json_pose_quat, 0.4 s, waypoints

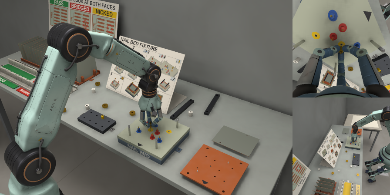R 411 -215 77, 0 0 -100, -5 100 0, 7, tips 0 -12 146, 9 6 146, -10 6 146. Base. Camera -463 -574 853, 76 32 -56, 37 -93 -4
{"arm": {"position": [0.411, -0.215, 0.077], "rotation": [0.000, 0.025, -1.000, 0.000], "gripper": 0.007, "thumb": [0.000, -0.012, 0.146], "index": [0.009, 0.006, 0.146], "middle": [-0.010, 0.006, 0.146]}, "base": [0.000, 0.000, 0.000]}

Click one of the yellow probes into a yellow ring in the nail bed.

{"arm": {"position": [0.410, -0.214, 0.076], "rotation": [0.000, 0.025, -1.000, 0.011], "gripper": 0.000, "thumb": [0.000, 0.002, 0.138], "index": [-0.009, -0.004, 0.134], "middle": [0.007, -0.004, 0.135]}}
